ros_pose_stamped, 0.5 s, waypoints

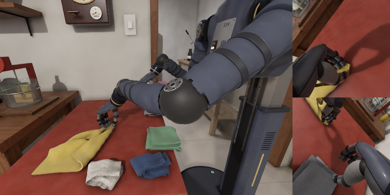R 407 -195 897, 0 0 -100, 97 24 0, 44, tips 15 17 125, 21 76 125, 4 76 126, -13 77 122, -28 79 110. L 585 -24 817, 0 0 -100, -93 37 0, 12, tips 15 -33 124, 21 -60 125, 4 -60 125, -12 -60 122, -28 -63 109. Base. Camera 417 548 1161, -1 -94 -35, -100 2 -3
right_pose: {position: {x: 0.4070, y: -0.1954, z: 0.8968}, orientation: {x: -0.616, y: -0.788, z: 0.002, w: 0.000}}
right_gripper: {position: 0.0437}
right_thumb: {thumb_x: 0.0154, thumb_y: 0.0171, thumb_z: 0.1246}
right_index: {index_x: 0.0210, index_y: 0.0757, index_z: 0.1250}
right_middle: {middle_x: 0.0043, middle_y: 0.0761, middle_z: 0.1257}
right_ring: {ring_x: -0.0128, ring_y: 0.0769, ring_z: 0.1216}
right_little: {little_x: -0.0278, little_y: 0.0786, little_z: 0.1096}
left_pose: {position: {x: 0.5851, y: -0.0242, z: 0.8174}, orientation: {x: -0.563, y: 0.827, z: 0.001, w: 0.003}}
left_gripper: {position: 0.0117}
left_thumb: {thumb_x: 0.0146, thumb_y: -0.0332, thumb_z: 0.1241}
left_index: {index_x: 0.0208, index_y: -0.0602, index_z: 0.1246}
left_middle: {middle_x: 0.0038, middle_y: -0.0595, middle_z: 0.1251}
left_ring: {ring_x: -0.0124, ring_y: -0.0604, ring_z: 0.1217}
left_little: {little_x: -0.0279, little_y: -0.0626, little_z: 0.1093}
base: {forward: 0.0000, left: 0.0000, turn_left: 0.000}

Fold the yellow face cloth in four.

right_pose: {position: {x: 0.4070, y: -0.1963, z: 0.8970}, orientation: {x: -0.616, y: -0.788, z: 0.002, w: 0.000}}
right_gripper: {position: 0.0440}
right_thumb: {thumb_x: 0.0154, thumb_y: 0.0172, thumb_z: 0.1246}
right_index: {index_x: 0.0209, index_y: 0.0754, index_z: 0.1256}
right_middle: {middle_x: 0.0037, middle_y: 0.0764, middle_z: 0.1248}
right_ring: {ring_x: -0.0128, ring_y: 0.0760, ring_z: 0.1216}
right_little: {little_x: -0.0277, little_y: 0.0788, little_z: 0.1095}
left_pose: {position: {x: 0.5582, y: -0.0520, z: 0.8144}, orientation: {x: -0.559, y: 0.829, z: 0.003, w: -0.001}}
left_gripper: {position: 0.0127}
left_thumb: {thumb_x: 0.0149, thumb_y: -0.0327, thumb_z: 0.1242}
left_index: {index_x: 0.0209, index_y: -0.0609, index_z: 0.1252}
left_middle: {middle_x: 0.0038, middle_y: -0.0615, middle_z: 0.1260}
left_ring: {ring_x: -0.0124, ring_y: -0.0602, ring_z: 0.1217}
